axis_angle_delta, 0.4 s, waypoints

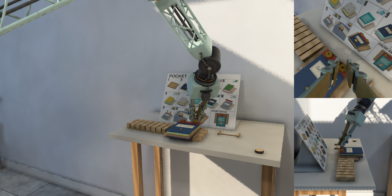R 1000 -332 90, 46 34 -82, 60 -80 1, 20. Base. Camera -139 -732 423, 85 50 -19, 50 -87 -4

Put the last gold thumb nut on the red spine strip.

position: 0.0 0.0 -0.1; rotation: -0.86 0.20 -0.46 0.1; gripper: 3.2
base: 0.0 0.0 0.0
